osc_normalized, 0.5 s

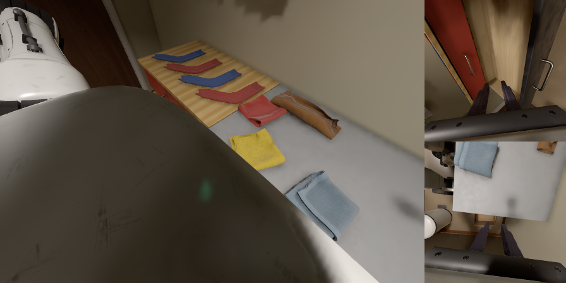R 452 -284 882, 14 0 -99, 99 -1 14, 34. L 53 592 684, 71 45 -54, -60 0 -80, 35. Base. Head 50 55. Camera 116 55 1147, 37 44 -82, 77 -64 0

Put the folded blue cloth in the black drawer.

[0.000, 0.000, 0.000, 0.000, 0.000, 0.000, 0.47, 0.463, -0.056, 0.189, -0.085, 0.091, -0.105, 0.46, 0.000, 0.000, 0.000, 0.000, 0.000]
